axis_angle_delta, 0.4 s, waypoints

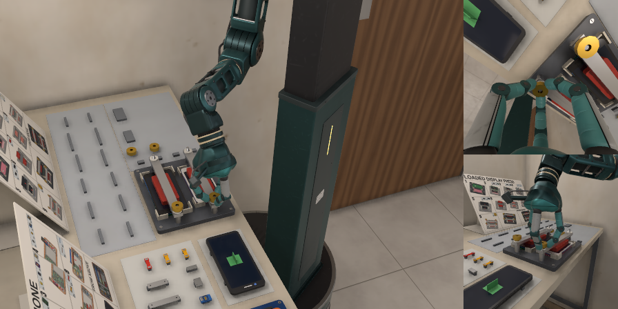R -59 375 65, 0 0 -100, 93 -36 0, 19, tips 0 -17 152, 14 8 152, -17 10 152. Base. Camera -661 1200 1030, 43 -64 -63, -82 -58 3

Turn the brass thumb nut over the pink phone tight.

position: -0.1 -0.2 -0.1; rotation: 0.01 0.01 -1.00 30.3; gripper: 0.5; thumb: 0.0 2.4 -1.4; index: -2.9 -1.8 -2.2; middle: 3.1 -1.7 -2.2
base: 0.0 0.0 0.0
